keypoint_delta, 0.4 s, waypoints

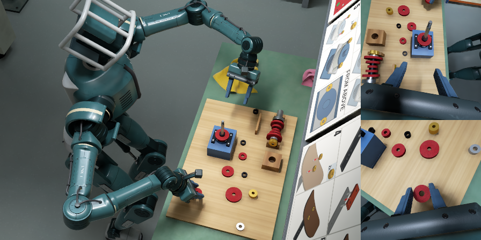R -4 1598 864, 49 84 21, 39 0 -92, 37. L 151 1482 1194, -26 84 -48, -89 -1 46, 62. Base. Camera 2521, -3 80 59, 100 4 0

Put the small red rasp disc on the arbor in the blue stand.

R549407607504501491497501507 L500500500 B500500500
